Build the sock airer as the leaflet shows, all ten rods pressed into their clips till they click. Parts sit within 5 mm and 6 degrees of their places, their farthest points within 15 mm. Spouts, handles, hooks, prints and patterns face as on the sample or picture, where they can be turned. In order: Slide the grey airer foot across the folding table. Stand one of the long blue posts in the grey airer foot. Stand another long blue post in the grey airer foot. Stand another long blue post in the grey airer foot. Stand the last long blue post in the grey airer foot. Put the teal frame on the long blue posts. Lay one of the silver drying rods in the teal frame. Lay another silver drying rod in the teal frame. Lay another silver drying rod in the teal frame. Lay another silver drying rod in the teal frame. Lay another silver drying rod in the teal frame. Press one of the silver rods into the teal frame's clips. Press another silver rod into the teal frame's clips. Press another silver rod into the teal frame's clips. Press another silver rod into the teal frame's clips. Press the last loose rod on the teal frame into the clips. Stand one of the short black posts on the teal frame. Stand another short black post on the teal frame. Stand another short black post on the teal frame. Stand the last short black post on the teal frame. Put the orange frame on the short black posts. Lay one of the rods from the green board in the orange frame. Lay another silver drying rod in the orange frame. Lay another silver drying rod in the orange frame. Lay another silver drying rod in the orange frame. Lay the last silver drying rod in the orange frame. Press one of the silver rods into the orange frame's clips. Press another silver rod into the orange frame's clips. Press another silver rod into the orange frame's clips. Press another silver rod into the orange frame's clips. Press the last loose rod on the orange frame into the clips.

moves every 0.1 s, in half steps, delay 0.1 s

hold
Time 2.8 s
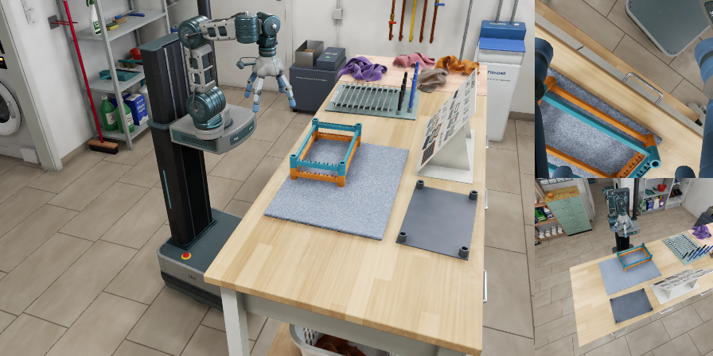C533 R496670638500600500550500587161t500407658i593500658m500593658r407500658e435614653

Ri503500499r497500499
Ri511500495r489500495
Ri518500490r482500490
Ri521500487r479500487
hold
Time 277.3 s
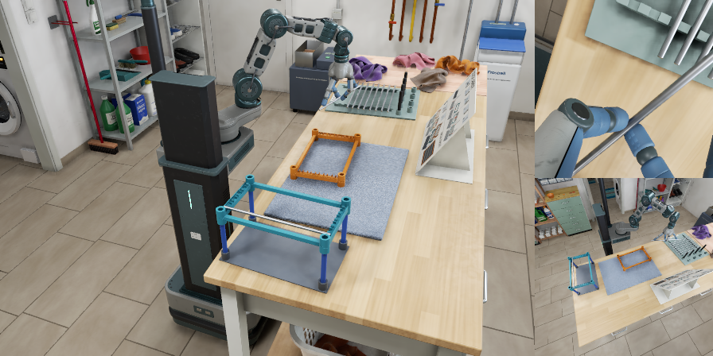C533 R569707717501600501573500432002t500493656i617500644m500514656r383500645e498622705

R473482386499524502500
R473482386497524501500
R475480387497524501500
R474480388499524502500
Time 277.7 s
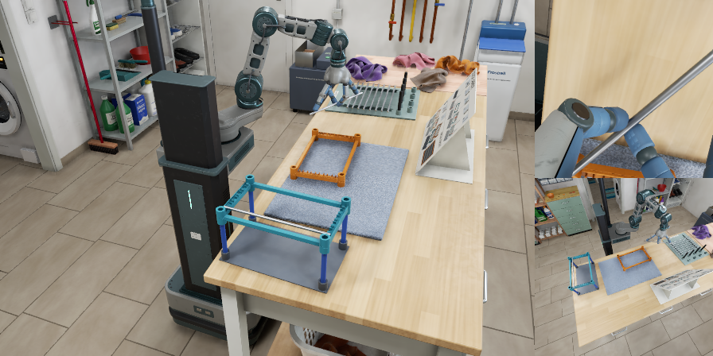C533 R562703694501600501560500420002t500493656i617500644m500514656r383500645e491619698

R474482388499524502500
R472482387499524502500t500510494m500477485
R474482388499522502500
R474482388499524502500
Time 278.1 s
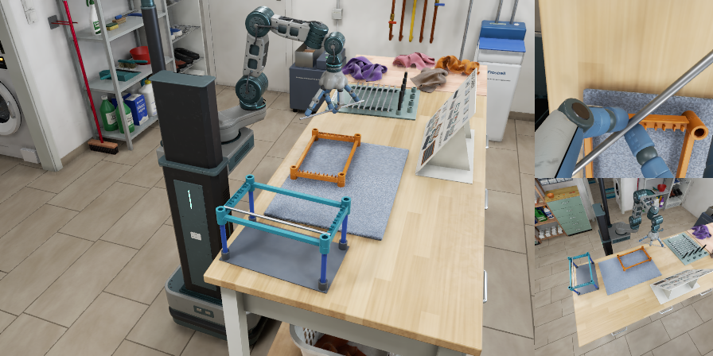C533 R556699670501600501545500411003t500493656i617500644m500514656r383500645e489618692

R475482387499524502500
R474480388500524500500
R472480387500524500500
R472482387497524501500
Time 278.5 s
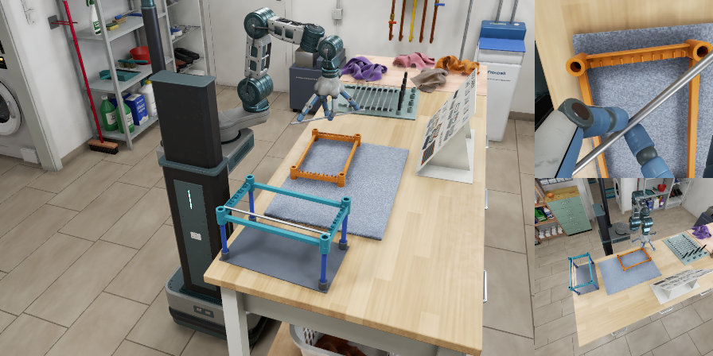C533 R549695647501600501529501404003t500493656i617500644m500514656r383500645e490618684

R474482388499524502500
R474482388499524502500
R475482387500524500500
R474482388498524499500
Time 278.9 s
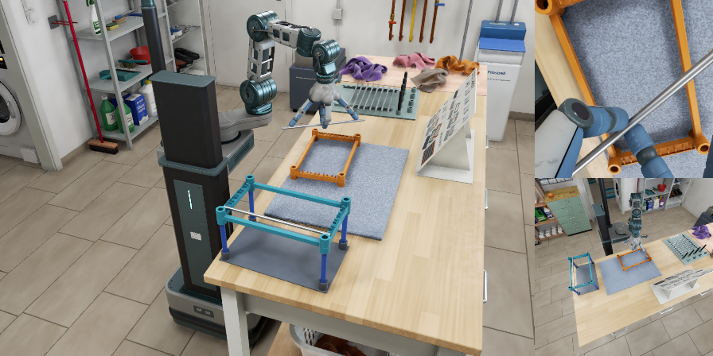C533 R543691623500600501512501401003t500493656i617500644m500514656r383500645e494618673

R472482387498524499500
R472482387499522502500
R474482388499522502500
R476482389500524500500
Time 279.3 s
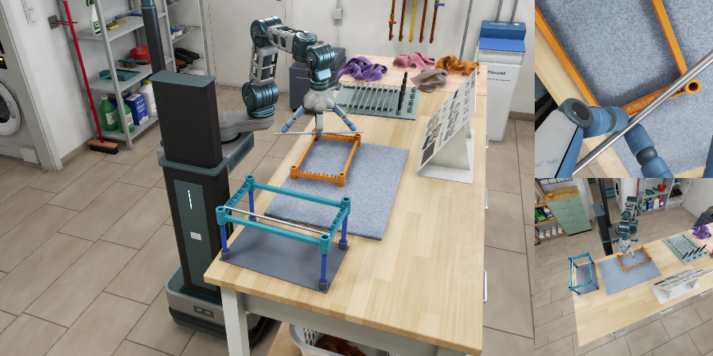C533 R536687600500600501495501400003t500493656i617500644m500514656r383500645e498620657

R474480388498524499500
R473482386498524499500
R476484397500522500500
R479486412500518500500t500510495m500476485e491510414
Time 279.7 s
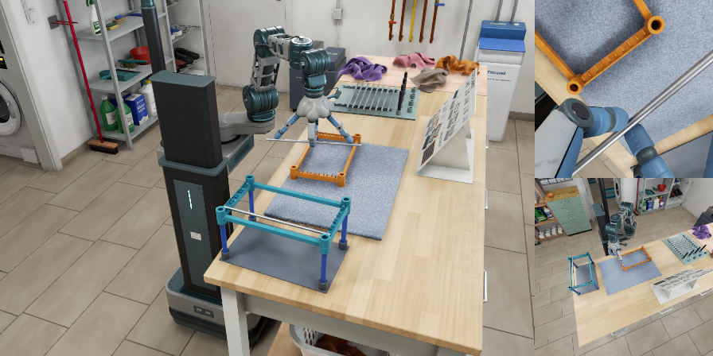C533 R530683576500600501477501403003t500493656i617500644m500514656r383500645e499624638

R482488423498516499500e475496419
R481490429498516499500e460490420
R485494438500514500500e452490422
R485496445500512500500e446494425
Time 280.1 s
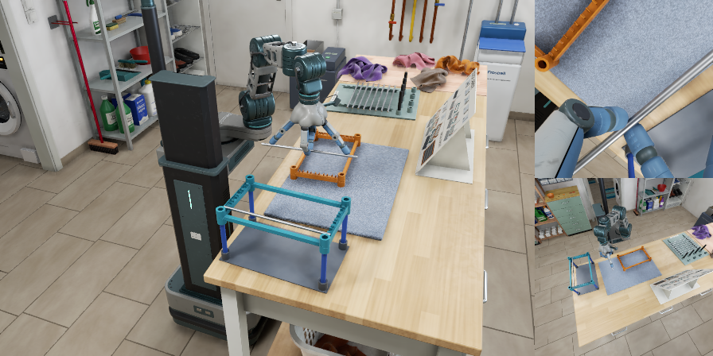C533 R526680560500600501466500406003t500492656i617500644m500514656r384500645e492624621

R484496447498510499500e455502433
R486502453498510499500e478510450
R491512460498510499500e498514467
R494514474500508500500e505510480
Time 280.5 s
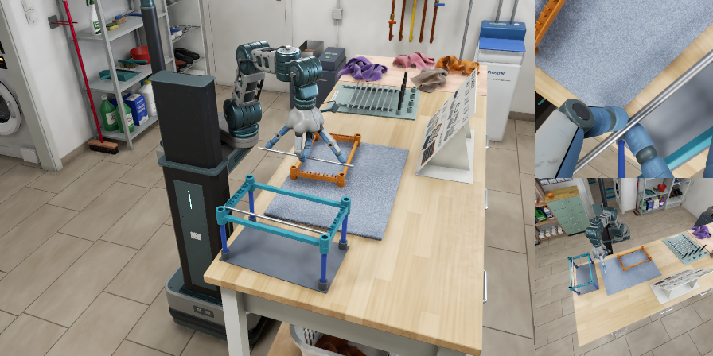C533 R523680549500600500458500409003t500492656i617500644m500514656r384500645e487626610

Re503504490
R498500496
hold
hold
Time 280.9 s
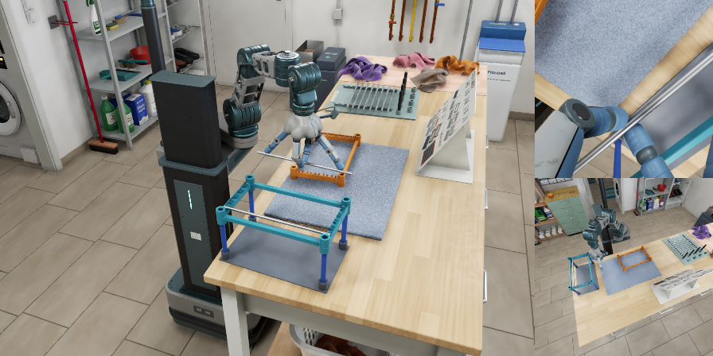C533 R522681547500600501456500410003t500492656i617500644m500514656r384500645e487626609

R500500500e511500509 B499500500
Re512502507 B490500500
B476500502
B461500504
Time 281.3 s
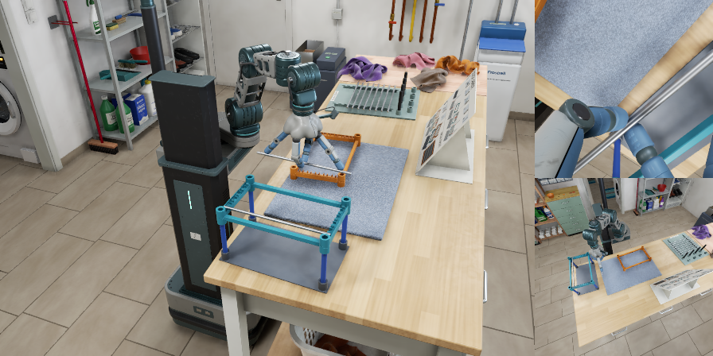C533 R522681545500600500456500410003t500492656i617500644m500514656r384500645e487626605

B451500505
B445500506
B445500507
B450500506
